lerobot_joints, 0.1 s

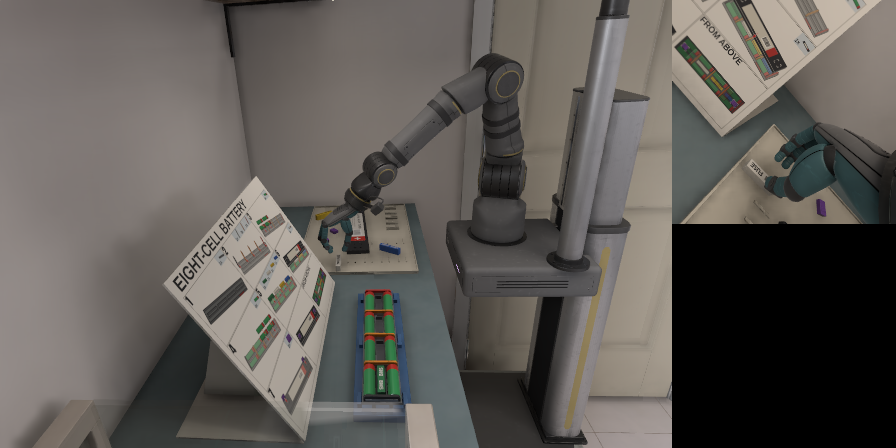R joints -70 15 -50 122 -6 14 27, 472 146 915, 0 0 -100, 100 4 0, 21, tips 13 23 104, 18 56 105, 4 56 105. Torso joints 512. Base. Camera 373 1068 1389, 10 -91 -41, -100 -8 -6
{"j1.pos": -69.9, "j2.pos": 15.0, "j3.pos": -50.5, "j4.pos": 121.9, "j5.pos": -6.4, "j6.pos": 13.6, "j7.pos": 27.4, "grip.pos": 26, "thumb_x.pos": 12.5, "thumb_y.pos": 22.6, "thumb_z.pos": 104.4, "index_x.pos": 17.8, "index_y.pos": 55.5, "index_z.pos": 105.3, "middle_x.pos": 3.6, "middle_y.pos": 56.2, "middle_z.pos": 105.0, "t1.pos": 511.6, "forward.pos": 0.0, "left.pos": 0.0, "turn_left.pos": 0.0}

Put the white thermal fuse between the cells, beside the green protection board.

{"j1.pos": -69.3, "j2.pos": 16.5, "j3.pos": -49.3, "j4.pos": 121.9, "j5.pos": -5.4, "j6.pos": 12.5, "j7.pos": 27.6, "grip.pos": 26, "thumb_x.pos": 12.7, "thumb_y.pos": 22.3, "thumb_z.pos": 104.1, "index_x.pos": 17.8, "index_y.pos": 55.7, "index_z.pos": 105.4, "middle_x.pos": 3.6, "middle_y.pos": 56.2, "middle_z.pos": 105.0, "t1.pos": 511.6, "forward.pos": -0.1, "left.pos": 0.0, "turn_left.pos": 0.0}
